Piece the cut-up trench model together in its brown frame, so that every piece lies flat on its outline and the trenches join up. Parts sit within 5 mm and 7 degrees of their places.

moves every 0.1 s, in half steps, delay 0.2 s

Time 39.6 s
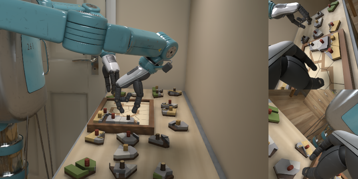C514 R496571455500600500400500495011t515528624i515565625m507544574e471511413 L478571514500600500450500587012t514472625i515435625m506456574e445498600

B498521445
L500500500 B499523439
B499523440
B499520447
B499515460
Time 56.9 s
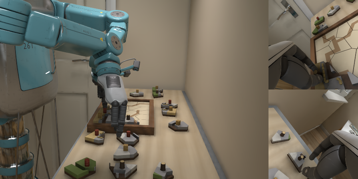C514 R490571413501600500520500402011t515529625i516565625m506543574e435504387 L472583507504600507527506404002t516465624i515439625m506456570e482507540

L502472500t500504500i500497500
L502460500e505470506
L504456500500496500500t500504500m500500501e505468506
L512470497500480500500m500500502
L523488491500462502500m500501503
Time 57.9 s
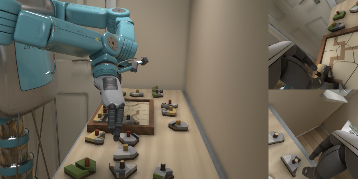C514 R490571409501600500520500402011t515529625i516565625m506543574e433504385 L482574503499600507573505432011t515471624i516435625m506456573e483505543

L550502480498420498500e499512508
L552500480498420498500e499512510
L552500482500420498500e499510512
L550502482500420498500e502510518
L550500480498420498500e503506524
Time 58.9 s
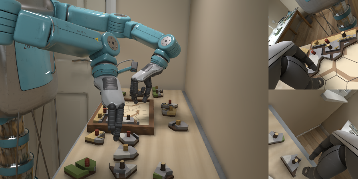C514 R489571409501600500520500402011t515529625i516565625m506543574e433504385 L509574492496600501574502568011t515471624i515435625m506457574e483509553

L550500480500420498500e500488538
L550500480500420498500
L550500480500418496500
L550500478502418496500
L548500478502420498500e505454493
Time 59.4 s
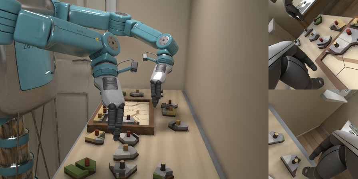C514 R489571409501600500520500402011t515529625i516565625m506543574e433504385 L523574486498600499507501600011t515471624i515435625m506457574e483506562

L546500479502422498500e507442471
L546502481502422498500e504434449
L544514481502426498500e500454434
L542528483502434500500e496488432
L531532486500452498500e498516450
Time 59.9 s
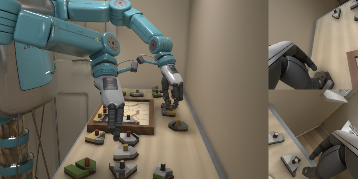C514 R489571409501600500520500402011t515529625i516565625m506543574e433504385 L536575481499600500440500580011t515471624i515435625m506457574e484494553

L517532492500472498500e497524472
L508520497e498516486
L502508500e501510494
hold
hold
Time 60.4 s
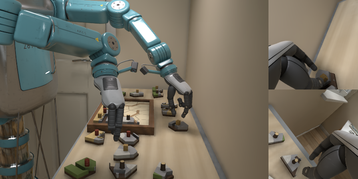C514 R489571409501600500520500402011t515529625i516565625m506543574e433504385 L540581479500600500423500564011t515471624i515435625m506457574e484497546

L500506502
L500512500t500498500i500503500e500514502
L500522500502498500500t500496500i501505500e498526502
L500530502i501505500e498534500
L500528500t500497500i501505500e496532500
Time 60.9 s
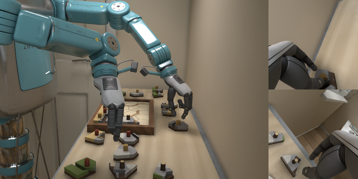C514 R489571409501600500520500402011t515529625i516565625m506543574e433504385 L540584479500600500422500563008t515470624i515437626m506457574e484500546

L500522500t500497500i500505500e496526502
L500512500i500505500e496514504
Lt500497501i501506500e498510504
Lt500499500i501503499m500500499
Lt500498499m500500498
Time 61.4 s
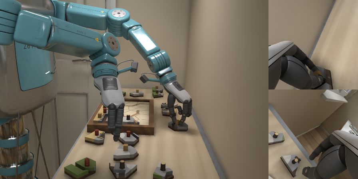C514 R489571409501600500520500402011t515529625i516565625m506543574e433504385 L540588479500600500422500563002t515467624i516442626m506457574e483506546

Lm500500497
L500496500m500500497e501504506
L498480500t500496499i500504499m500500497e502498516
L500462500
L502446500
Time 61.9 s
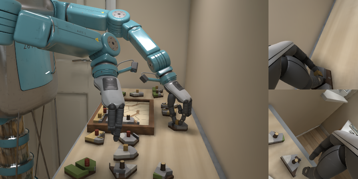C514 R490571409501600500520500402011t515529625i516565625m506543574e433504385 L540587480500600501422500563002t515467624i516443626m506457571e483507548

L500444500
L500456500
L500474500
L500490500
L500496500
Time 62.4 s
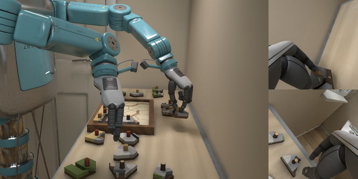C514 R489571409501600500520500402011t515529625i516565625m506543574e433504385 L540575480500600501422500563002t515467624i516443626m507457570e484500551

hold
hold
R503504508500502500500 L496490500500506500500
R506510521500506500500 L488480501500514500500
R513524547500516500500 L475474507500532498500
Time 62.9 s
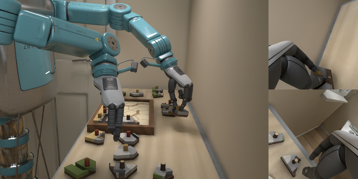C514 R490571410501600500520500402011t515529625i516565625m506543574e434504386 L540574480500600501423500564002t515467624i516443626m507457570e484500552

R522538570500524500500e552528570 L459478511502550498500
R525542578498524502500e554530582 L451486516502562498500
R522536568500520500500e541528574 L446496516502570498500
R511522543500514500500 L441500515502572498500
R504508520 L441500515502572498500
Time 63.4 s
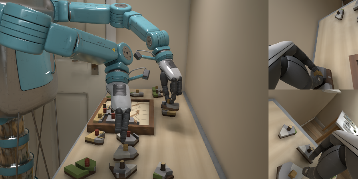C514 R495580426500600500502500400011t515529625i516565625m506543574e445511402 L529570483503600501460500591002t515467624i516443626m507457570e484500563

L441502515502574498500
R502502500 L444502517500574498500e495524513
L444502517500572498500e496520504
L444502517500572496500e498516500
L444502517498572496500e499512494
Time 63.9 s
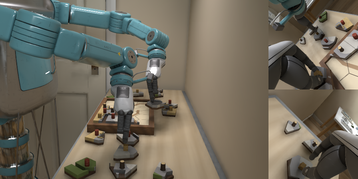C514 R496581428500600500500500400011t515529625i516565625m506543574e446513405 L514570487506600498525500597002t515467624i516443626m507457570e483507568

L444502517498572498500e501512488
L444502517500572498500e500508484
L447504516500568498500e502506482
L457518513498556498500e502510482
L469534508498540500500
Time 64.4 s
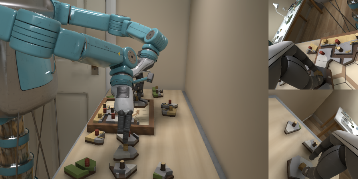C514 R496581428500600500500500400011t515529625i516565625m506543574e446512405 L500570491506599492579500562002t515467624i516443626m507457570e482509566

L484534504500522500500
L496526502
L500514502
hold
hold
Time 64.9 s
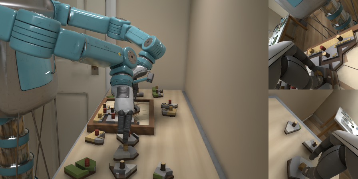C514 R496581428500600500500500400011t515529625i516565625m506543574e446512405 L495577492505599490589500546002t515467624i516443626m507457570e482513564

R500504500 L500504498
R500510500t500503500i500498500 L500508500
R500522500500502500500t500506500i500496500 L500518500498500500500
R500530500 L500524500
R500528500t500505500i500496500 L500522500498500500500
